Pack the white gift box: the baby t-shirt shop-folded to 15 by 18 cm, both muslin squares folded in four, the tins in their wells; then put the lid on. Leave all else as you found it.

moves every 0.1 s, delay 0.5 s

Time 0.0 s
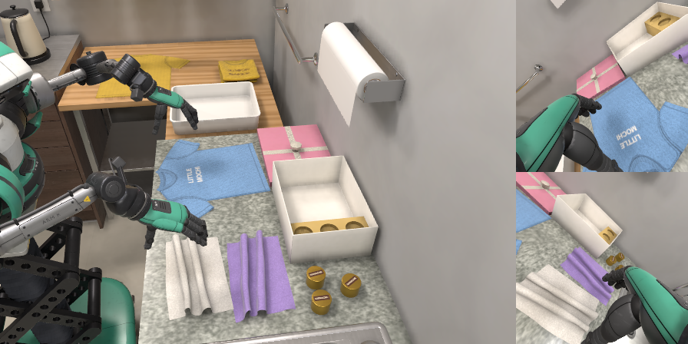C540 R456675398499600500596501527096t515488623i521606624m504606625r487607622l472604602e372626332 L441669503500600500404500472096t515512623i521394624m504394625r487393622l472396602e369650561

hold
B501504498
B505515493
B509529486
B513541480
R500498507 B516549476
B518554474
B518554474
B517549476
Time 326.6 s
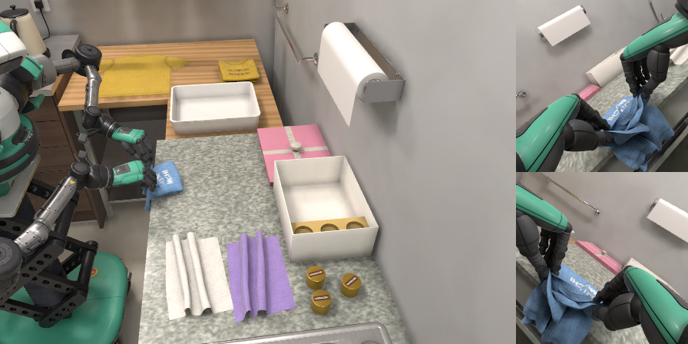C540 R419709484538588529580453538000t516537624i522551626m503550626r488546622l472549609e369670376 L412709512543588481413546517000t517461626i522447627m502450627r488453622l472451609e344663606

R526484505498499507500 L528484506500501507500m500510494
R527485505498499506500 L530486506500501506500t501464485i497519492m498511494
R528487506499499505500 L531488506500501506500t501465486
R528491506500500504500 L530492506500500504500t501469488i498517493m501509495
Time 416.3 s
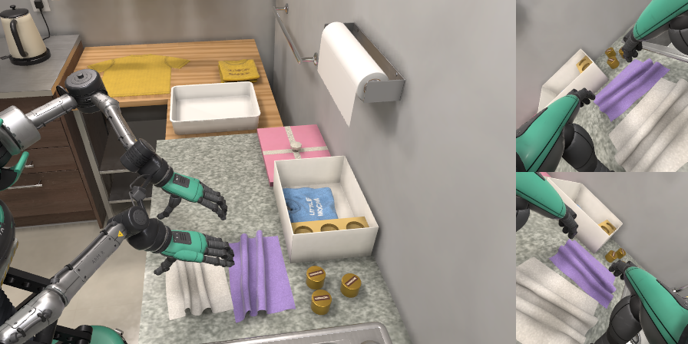C540 R467691392503600502596496527096t515468611i521625611m504624614r487624610l471619590e410630305 L461691431504600499400504501096t515532610i521375611m504375613r488374609l471382592e384638501

R501507497504499502500t500507504i500490501m500489500r500487500l501494503 L496507501496499500500t500492504i500509501m500511500r500511500l500507503
R500507498503499501500t500508504i500490500m500489500r500488500l500498501e498502496 L495508501497499500500t500490504i500506500m500511500r500511500l500501501
R500508498502500501500t500511504i500491500m500490500r500495500 L495509500497498500500t500488504i500505500m500505500r500504500l500502501
R499509499501502501500t500512502i500494500m500495500r500496500 L494509499498496500500t500489502i500504500m500504500r500504500l500503501
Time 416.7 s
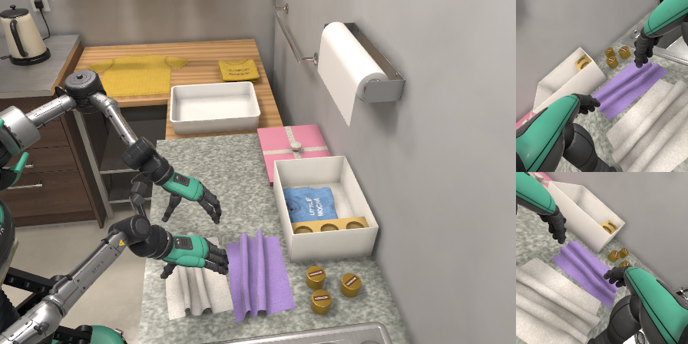C540 R467692391501600508596497529096t515479618i521609622m504609624r487608621l472606601e409632302 L461692432503600493400503501096t515521618i521391623m504391624r488390620l472396602e382640503

R499511499501503502500t500510501i500496500m500497500 L492511498499494501500t500490501i500503500l500502501
R499511499501502501500t500509500 L492512497499493501500t500495501l500502501
R499512499501502501500t500503501i500497500m500498500l500498501 L493512496499494501500t500482502i500510501m500506500
R499513499501502501500t500518501i500490500m500494499l501493503 L495512497499495501500t500498499i500501500m500500501
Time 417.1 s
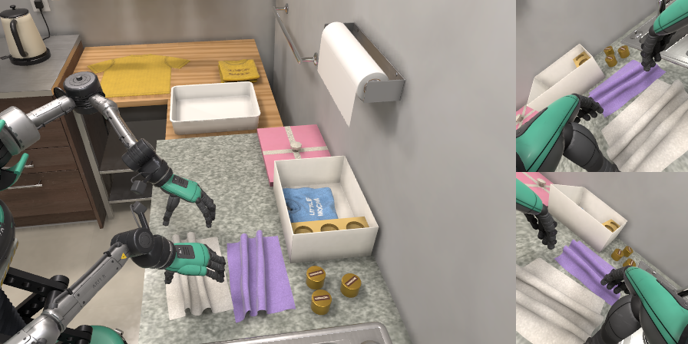C540 R467696390498599514595498530094t515486622i521595625m504595625r487592621l472597606e408634299 L459695432502599487400502499093t515514622i521405626m504406625r488405622l472404607e380643506

R499512499t500504500i501500500m500499500l500505498 L496512498499496501500t500501499m500499500
R500512500500501500500t500499499i500503500m500501500l500503499 L498512499500498500500t500506498
R500512500t500495499i500504500l500499500 L499511500t500501500
R500512500t500499499i500502500l500492503 L500511500t500499500i500499500
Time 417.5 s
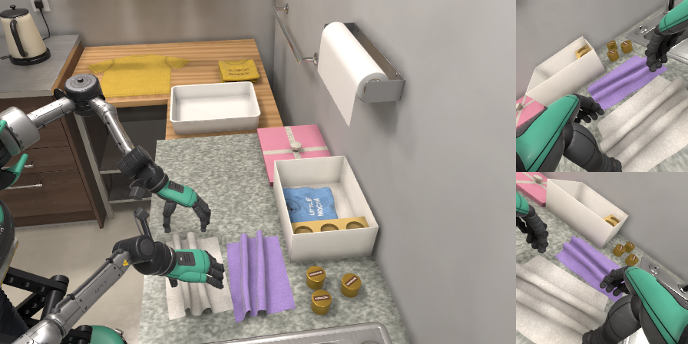C540 R467700390497599515596499528075t515499624i521589625m504589625r487589621l472598606e408636299 L456700431503599484400501491076t515501625i521409625m504410625r488409622l472406607e380645506

R500511500m500501500l500493503e502501503 L500510500
R499509500l500496502 L500508500
R500506500 L499507500
R499505500l500499500 L499505500
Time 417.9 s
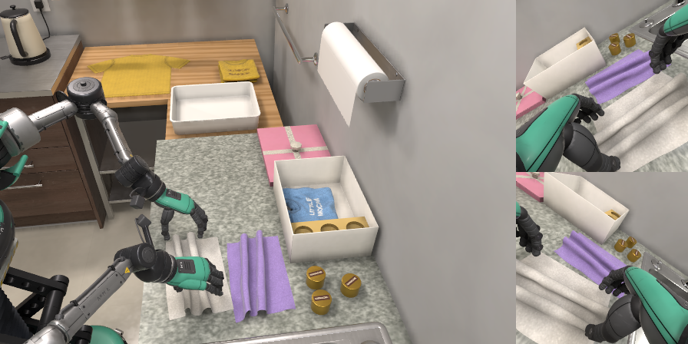C540 R466705390496599516597500526061t515509625i521584625m504586625r487589621l472597606e409639299 L454705430503599483401500485071t515497625i521411626m504410626r488409622l472407608e381647505

R500503500 L500502500
Rl500501500
hold
hold
